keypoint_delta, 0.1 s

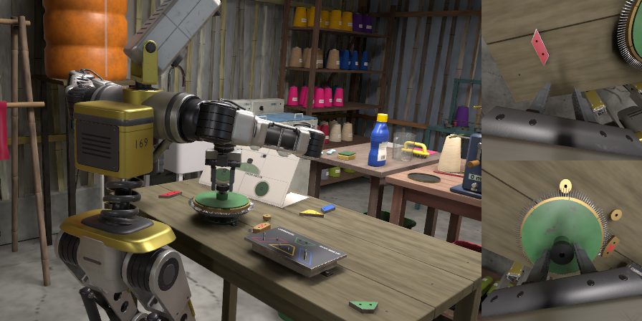R -36 424 1448, 0 100 0, 100 0 -7, 45. L -259 402 1576, 0 100 0, 31 0 -95, 42. Base. Camera 534, 1 22 97, 100 -6 0

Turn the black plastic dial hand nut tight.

R500499500504500472496500528 B500500500
